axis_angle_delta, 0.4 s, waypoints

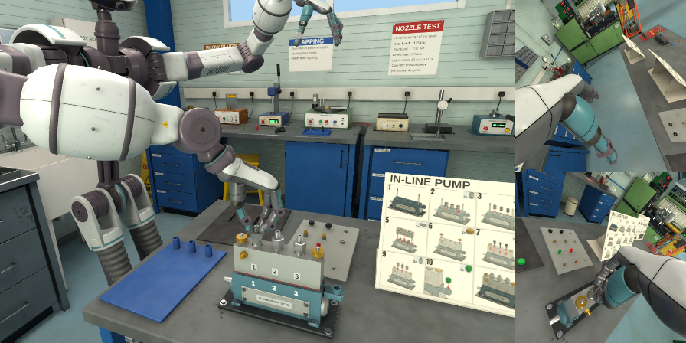R 637 -252 211, 1 0 -100, 82 57 0, 8, tips 21 43 153, 33 72 155, 9 71 154. L 636 371 630, -1 0 -100, -96 -27 1, 119, tips 21 14 152, 30 -130 154, 6 -130 154. Base. Camera 873 -817 540, -36 88 -32, 93 37 -3

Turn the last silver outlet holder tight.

right position: 0.0 0.0 -0.9; rotation: 0.01 0.00 -1.00 30.3; gripper: 1.0; thumb: 0.1 0.3 -0.1; middle: 0.1 1.0 0.5
left position: 0.2 0.0 0.0
base: 0.0 0.0 0.0
